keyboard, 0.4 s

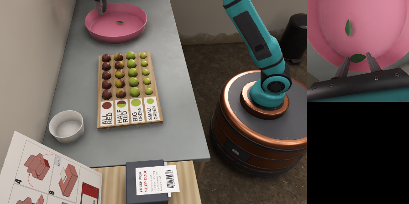R -258 648 1164, -1 100 0, -29 0 -96, 50. Camera 721, 0 77 64, 100 0 0

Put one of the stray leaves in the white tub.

> a5 r19 s90 e16 x1
